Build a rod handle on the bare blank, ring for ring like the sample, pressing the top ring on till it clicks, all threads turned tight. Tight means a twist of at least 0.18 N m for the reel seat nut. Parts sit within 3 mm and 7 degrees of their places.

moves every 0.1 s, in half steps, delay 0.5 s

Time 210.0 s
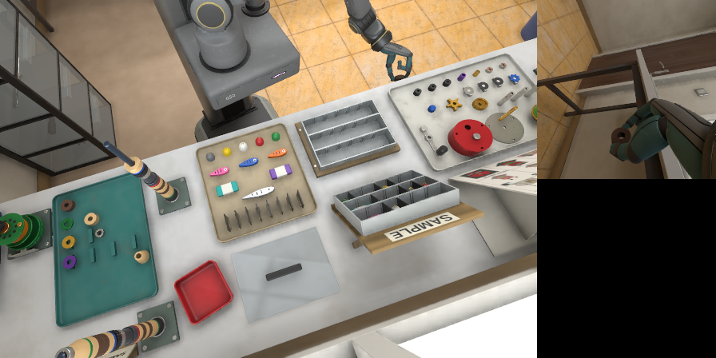C567 R583688407519579442595469489015t513520604i512556605m506538553e505593411

B481431500
B482435500
B483439500
B484444500
B486450499
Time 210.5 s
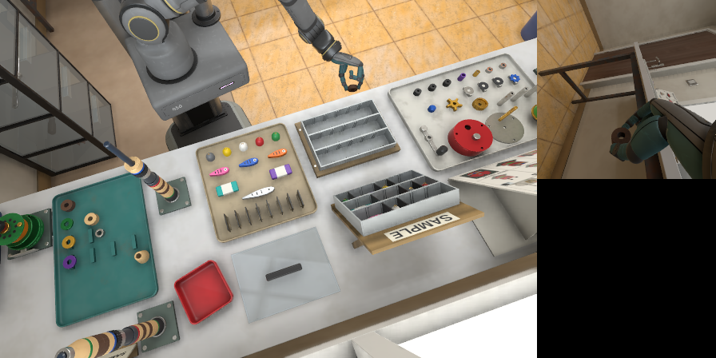C567 R549687400519579442594469489015t513520604i512556605m506538553e475593404

B488456499
B490463500
B492470500
B494478500
B496486500
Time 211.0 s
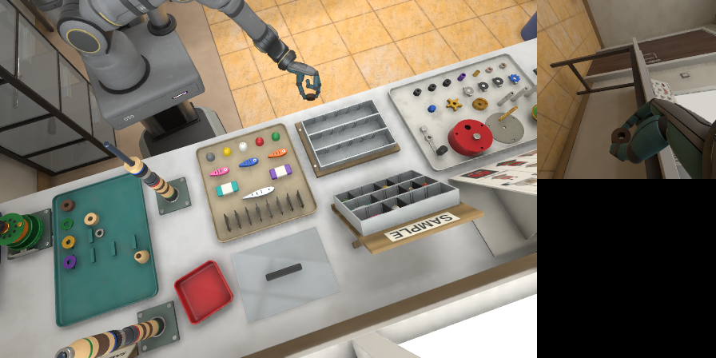C567 R516687393519579442594469489015t513520604i512556605m506538553e442593397

B498493500
hold
hold
Rt502511497i502489497
R498498498
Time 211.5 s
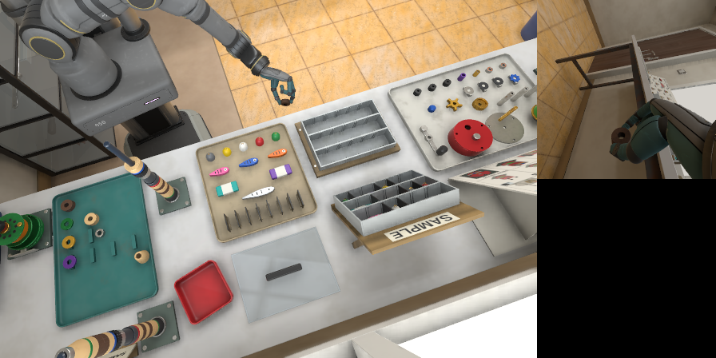C567 R498687388519579442594469489015t513520604i512556605m506538553e424593393

hold
hold
hold
R497484495506500501500
R494468489515498501500
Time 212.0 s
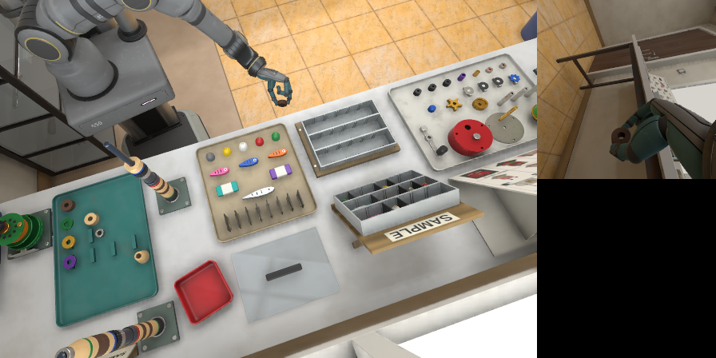C567 R497688388519579442595469489015t513519604i512556605m506538553e422593392

R490442480529498500500
R486422472539496502500
R484406469547496503500
R481400467549496502500
R481398467551496502500
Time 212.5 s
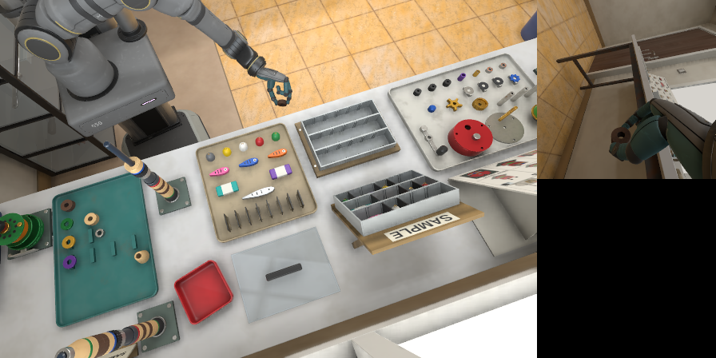C567 R496687388519580443595469489015t514519604i513556605m506538553e422593392

R481400465551496502500
R480400463552494504500t499511497
R478402462550494504500
R477412466545494503500
R477424468539496502500
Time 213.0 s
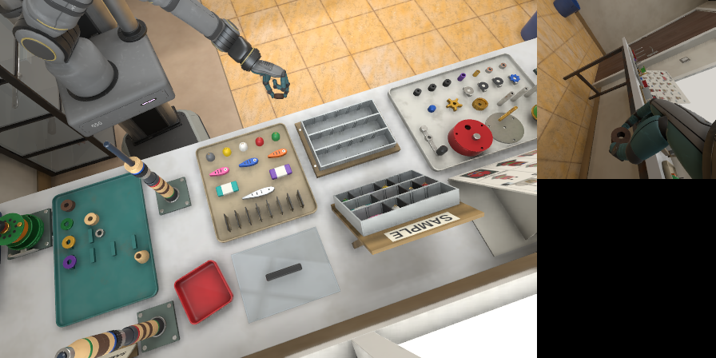C567 R494672383519592466595474484015t514519604i513556605m506538553e414576383

R480434471535496501500e456468533
R477430468537496501500t501512498e460472543
R472420461543496500500
R462412452549496502500
R455410446549496502500
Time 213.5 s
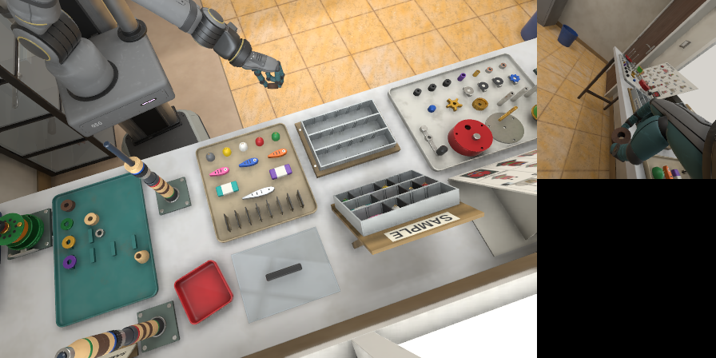C567 R490654378517598498596483480015t513519604i513556605m506538553e398562376

R446408441545502501500
R437406437536510499500
R425404431528518497500
R418406427522522496500
R411410422520524496500
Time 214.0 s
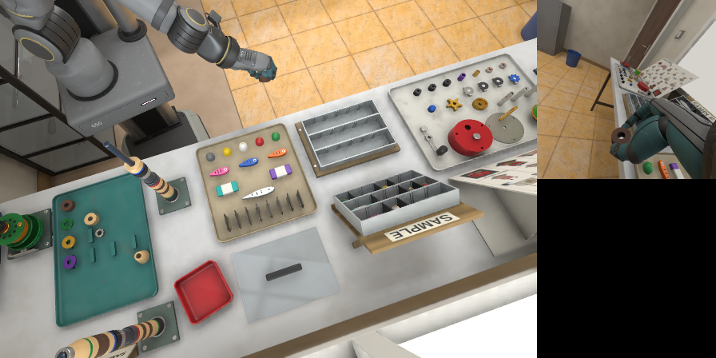C567 R485639372516595525597489479015t512519604i513556605m506538553e389556380

R406416419518524497500
R404420415518524497500
R402424415516524497500t502511497
R400428416516524497500
R400430416516524497500
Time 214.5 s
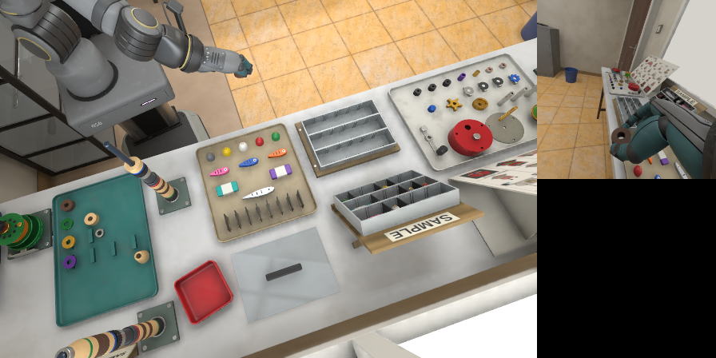C567 R472621360521587544595493469015t512519604i513556605m506538553e376552379

R399430414516524497500
R399430414516522497500
R403434411516524497500
R408438408517526495500
R421452401514522497500
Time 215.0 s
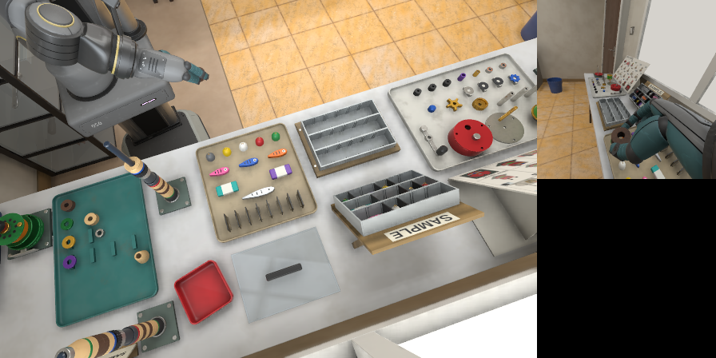C567 R454606344531582549588495453015t513519604i513556605m506538553e362550382

R434466395
R452484389
R467498384
R480508398
R488510417
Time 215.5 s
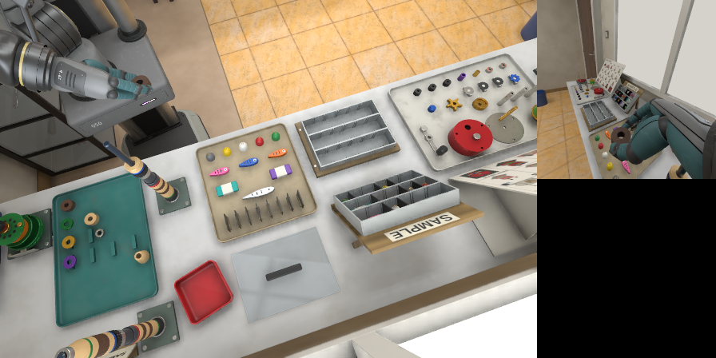C567 R436593327541575552579499439015t514519604i513556605m506538553e356550385

R493508446
hold
hold
R500500498500500498500
hold
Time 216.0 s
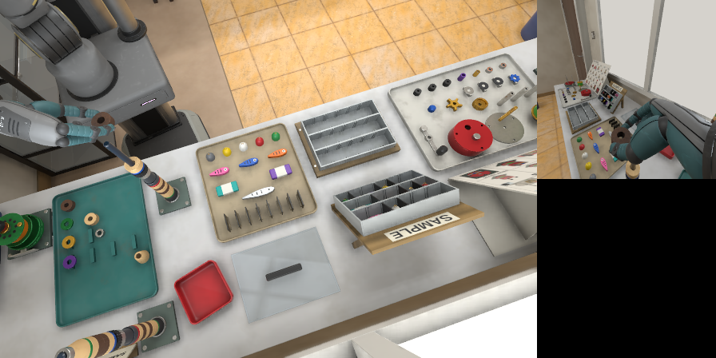C567 R428590307543574552576501436015t514519604i513556605m506538553e366551374

hold
hold
R500506500
R500510500
R500516500
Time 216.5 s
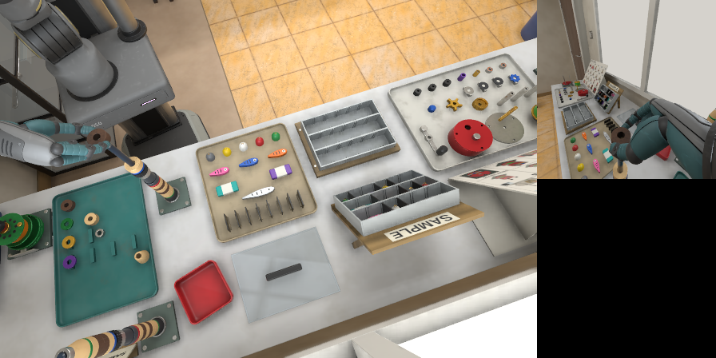C567 R427591302544573552576500435015t514519604i513556605m506538553e371553369

R500520500
R500524500
R500530500
R500546498
R500562498e517504493
R500582498
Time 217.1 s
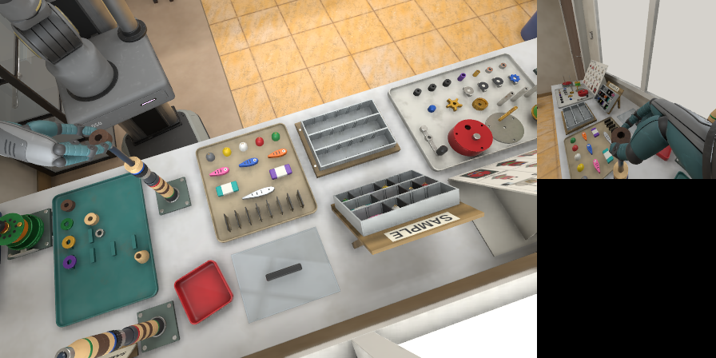C567 R427592302544573552576500436015t514519604i513556605m506538553e371553369

R500590500
R500578500
R498558500
R500536498
Rt500509498i501492498
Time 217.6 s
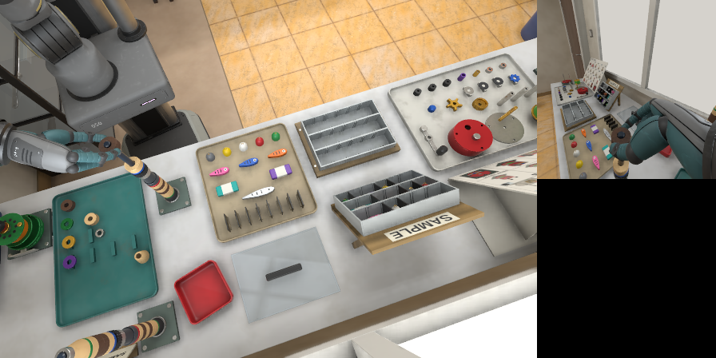C567 R427599302544573552576500436015t514519604i513556605m506538553e372553368

R500508498t500503500i500497500
Rt500499500i500501500
R500500500t500499500i500501500
Rt500498500i500502500
Rt500498500i500502500
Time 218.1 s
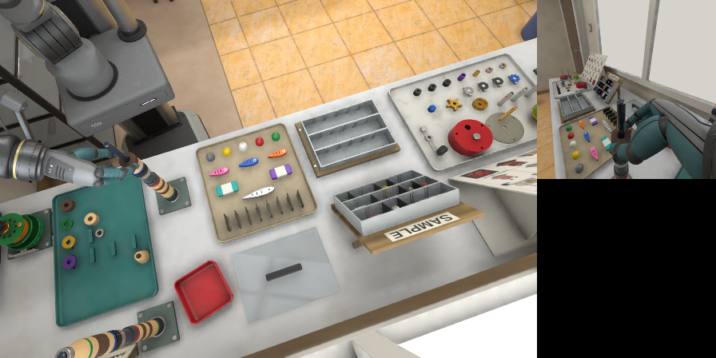C567 R427613302544573552576500436015t514519604i513556605m506538553e375555366

Rt500495500i500506500m500499501
Rt499497500m500499504
Rt499499500m500500505
R497498496m500500505
R487496486m499500505
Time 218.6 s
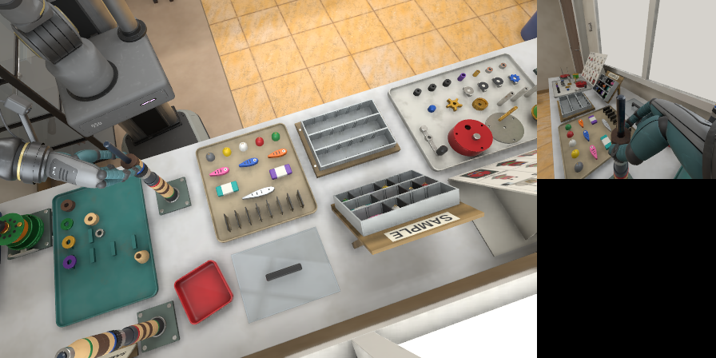C567 R427614302544573552576500436018t514517604i513558606m506538553e375555365

R473494477500502500500t500501500i500499500m499499505
R450498473498508502500t500502500
R427506480499516504500
R399520496498528509500
R378532512496538509500
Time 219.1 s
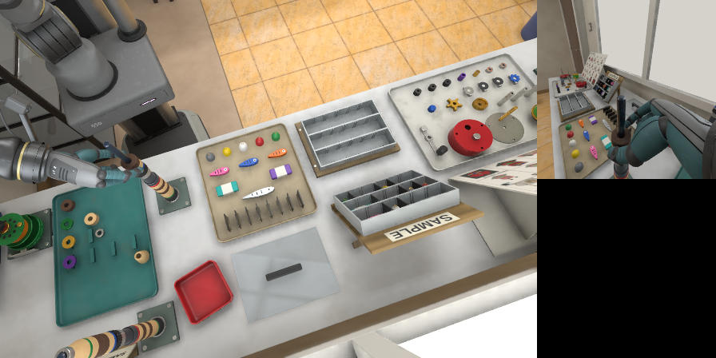C567 R427614302544573552577500436024t513514604i513564606m506538558e375555365

R363542521494546511500
R360550526494548513500
R359560520494548513500
R364570513494546513500
R370582501494544513500
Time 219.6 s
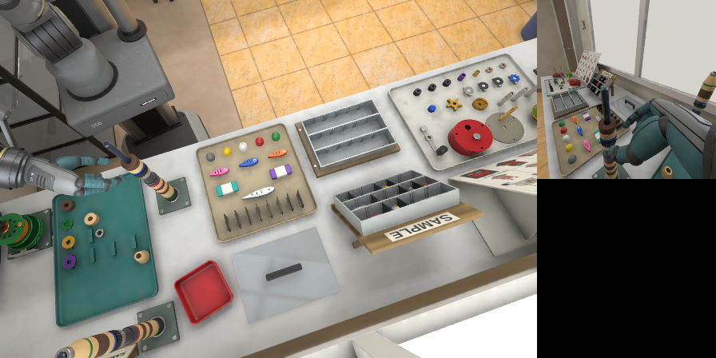C567 R418614298546574548572501431021t513516604i513563606m505536562e373554365

R376588494494542513500
R381596485496542513500
R384600480496540513500
R387600477496540511500
R395596476496536511500e539534398
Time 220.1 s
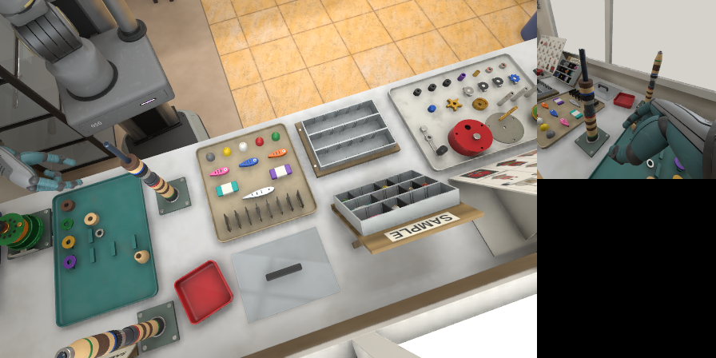C567 R391624301553580530547502412021t513516604i513563606m505536562e360550377

R413580481496530509500e529536411
R434562485496524509500
R460536492
R481518496
hold
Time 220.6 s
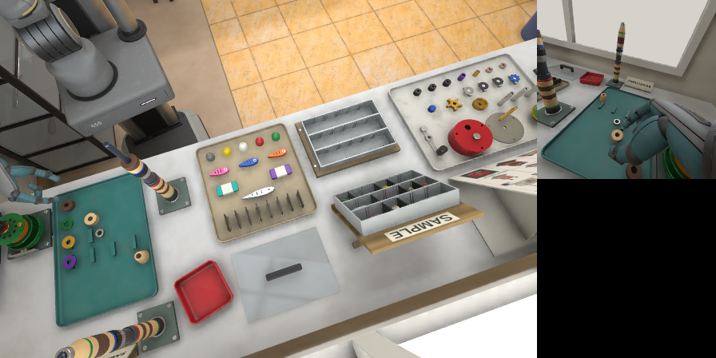C567 R369642298553584513521502402021t513516604i513563606m505536562e363552369

hold
hold
R504504499
R510508500
R518520500
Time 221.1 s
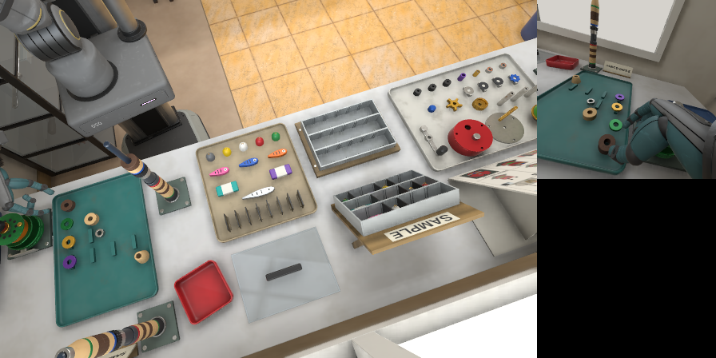C567 R356654295550587503506500400021t513516604i513563606m505536562e367557356

R524528499
R522534500
R520534500
R512530500
R508524498t500502500i500496500
R502516500t500504500i500494500
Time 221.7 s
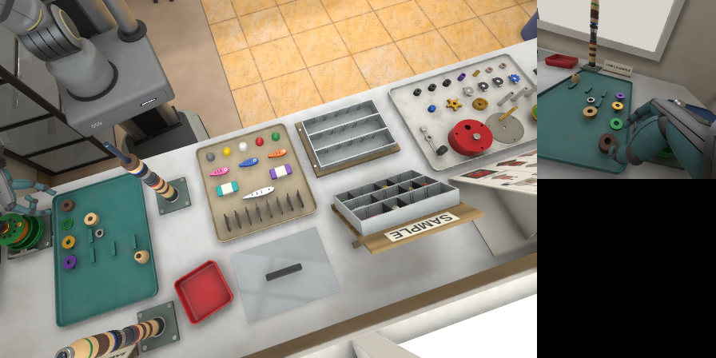C567 R357655295550587503506500400021t513516604i513563606m505536562e367558355

R500510500i500494500
Rt500504500i500494499
R500500500t500499500i500498499
R500484498t500504500i501494499m500500499
R504464499t500508498i501491498m500500497
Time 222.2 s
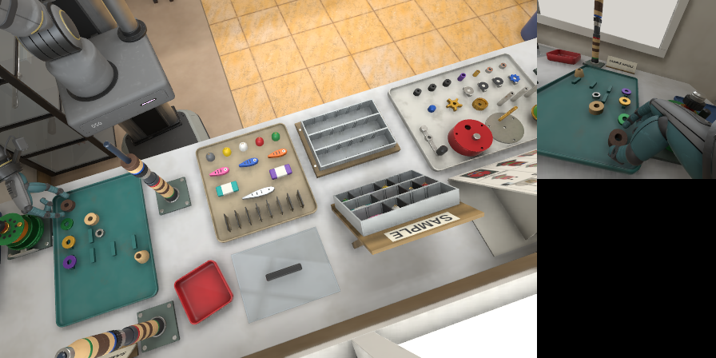C567 R360662295550587503506500400020t513516604i513562606m505536562e369560351

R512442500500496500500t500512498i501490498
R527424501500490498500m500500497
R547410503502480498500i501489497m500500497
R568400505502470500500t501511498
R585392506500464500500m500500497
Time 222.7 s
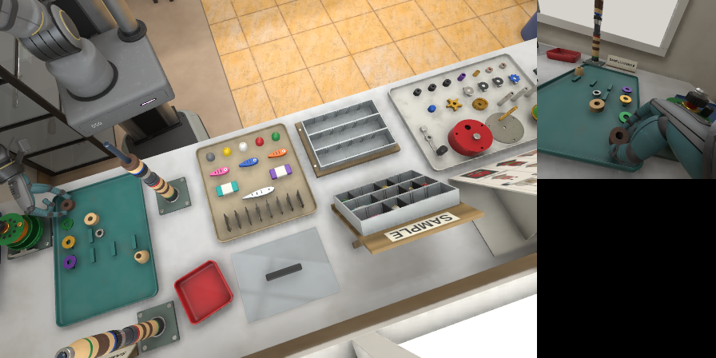C567 R360662295550587503506500400016t513518604i513557605m505536562e369561350

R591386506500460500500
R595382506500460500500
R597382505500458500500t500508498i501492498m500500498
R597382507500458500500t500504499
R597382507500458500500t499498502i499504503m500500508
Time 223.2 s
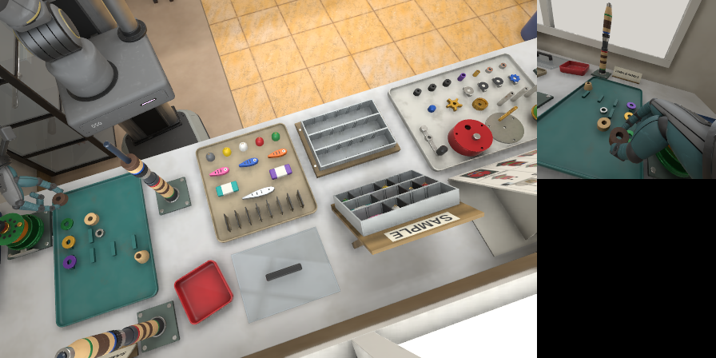C567 R368646296549587508516500401014t512520605i513556605m505536557e364552369

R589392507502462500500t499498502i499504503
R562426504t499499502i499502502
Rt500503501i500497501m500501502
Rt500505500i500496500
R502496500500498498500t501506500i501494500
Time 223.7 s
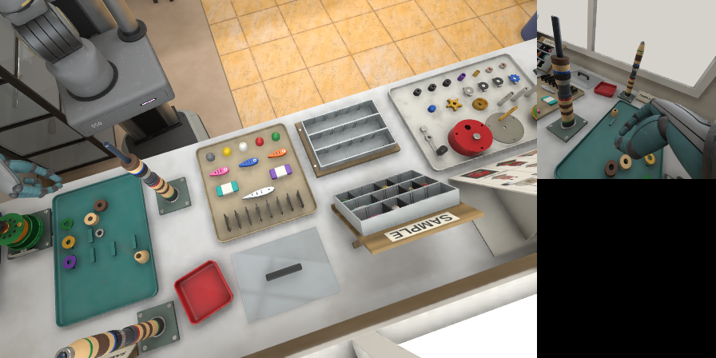C567 R384626298545587520540500408000t513531602i514544602m505536554e357550380

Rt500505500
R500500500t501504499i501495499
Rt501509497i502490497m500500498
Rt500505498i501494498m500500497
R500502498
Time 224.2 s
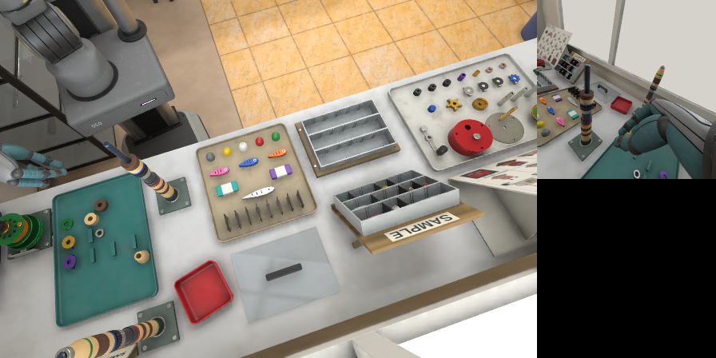C567 R396612299541587527554501416000t512531605i513547606m505537562e357550381

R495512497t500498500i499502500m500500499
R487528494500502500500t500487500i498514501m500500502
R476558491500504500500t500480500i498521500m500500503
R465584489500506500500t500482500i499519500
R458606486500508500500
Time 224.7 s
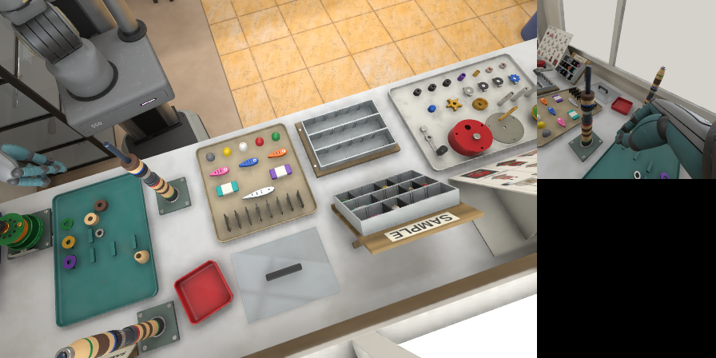C567 R396612299542587527555500416000t513535605i515543605m505537561e357550381

R452618483500510500500
R450626483500510502500
R448626484500510502500
R448624484500510502500
R452618485498508500500
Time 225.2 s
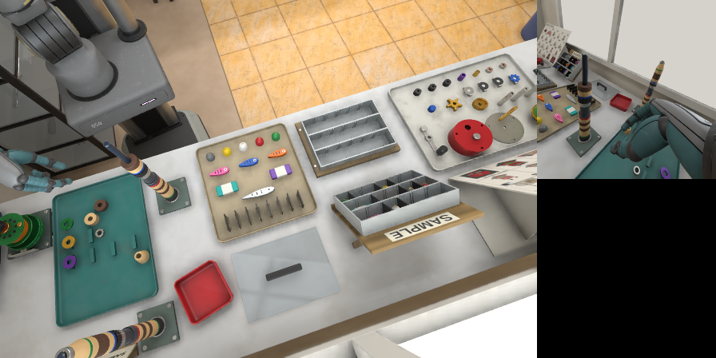C567 R392621298543586527553500415020t512516605i513563606m505537562e361551376

R461596487498508500500
R472572491
R483542495
hold
hold
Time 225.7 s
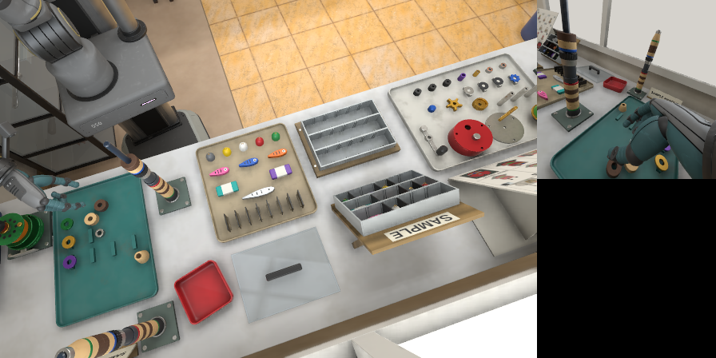C567 R384642295544586525548500412024t512514605i513565606m505537562e369555362

hold
hold
R506504501
R511510504
R520520508
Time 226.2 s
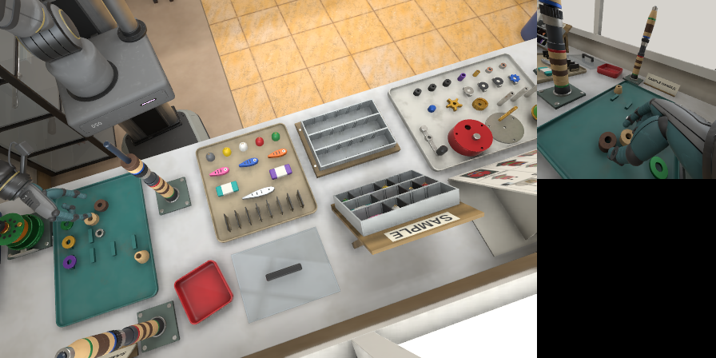C567 R378656293545587522545500411024t512514605i513565606m505537562e372561351

R523528512
R520530510
R513528506t500505500i500496500
R507520503t500507500i500494500
R502512500i500493500
Rt500505500i500493500
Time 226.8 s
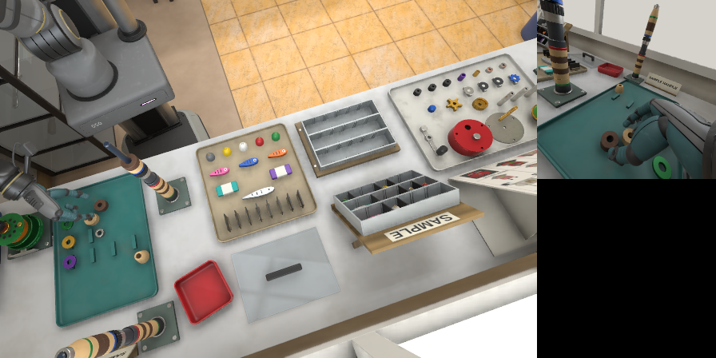C567 R380658294545587522545500411024t512514605i513565606m505537562e372561350

R500500498t500505500i500493500
R500486500t500503499i500495499e506494509
R502468500t501507498i501492497m500500498
R515436501502496500500t501511497i502488496m500500497
R529408502502492500500t501512497
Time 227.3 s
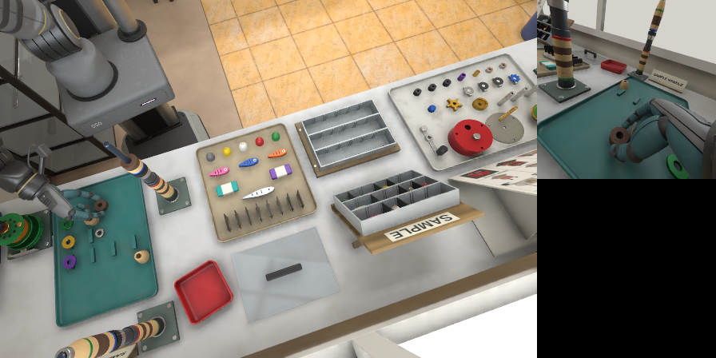C567 R382663295545587522545500411016t513519605i513560606m505537562e374563348

R546388505500486500500t501512497m500500497
R559380509500484500500
R567378509500480500500m500500497
R571376508500480500500
R571376508500478500500
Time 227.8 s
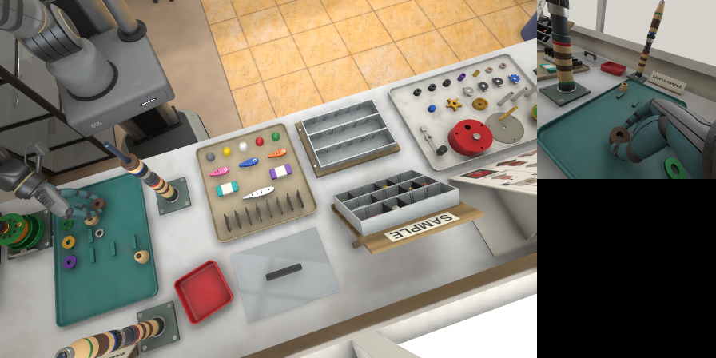C567 R383659295545587523546500411014t513520605i513557605m505537561e374561351

R569374509500478498500m500500498
R565372510502478498500
R561370508502478498500
R556368507502478500500m500500498
R552368506500478500500
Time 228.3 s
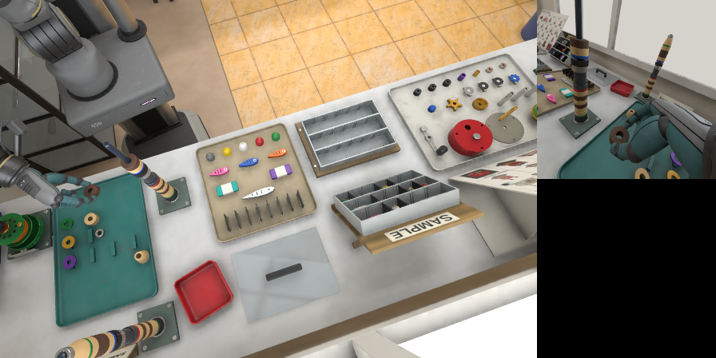C567 R393637297541587527555500416014t513520604i513557605m505537557e368553367

R552370506500476500500
R556380507500476500500m500501499
R571410510500480500500
R586444513
R584476514
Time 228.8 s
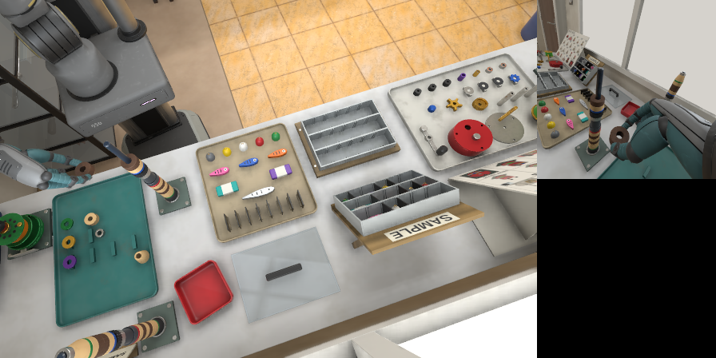C567 R406612299537587533566500425014t513520604i513557605m505537555e363551375

R567496509
R542504506502500498500
R521504502
hold
hold
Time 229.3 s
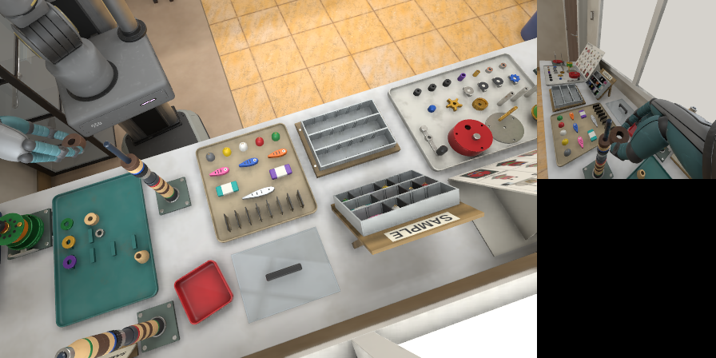C567 R418591301532587538576501435014t513520604i513557605m505538553e366551374

hold
hold
hold
hold
hold
